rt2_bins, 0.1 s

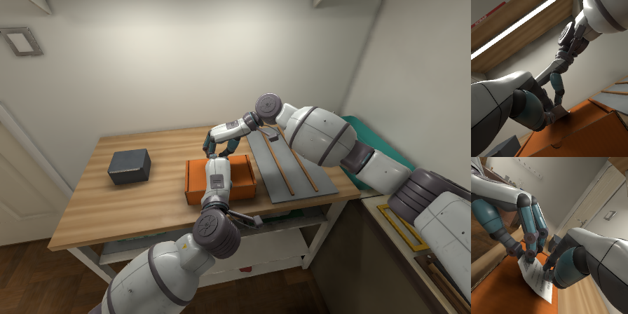R 764 -49 104, 2 35 -94, 3 94 35, 0, tips 21 50 152, 30 64 154, 6 63 154. L 694 -56 116, 76 -5 -65, -65 3 -76, 0, tips 22 -50 153, 30 -67 154, 6 -67 154. Base. Head -11 42. Camera 225 -16 597, 73 -14 -67, -19 -98 0

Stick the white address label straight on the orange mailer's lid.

0 128 128 128 128 128 128 255 128 128 128 128 128 128 128 128 128 128 127 128 128 128 132 255 129 129 129 128 129 128 128 128 128 128 128 128 128 128
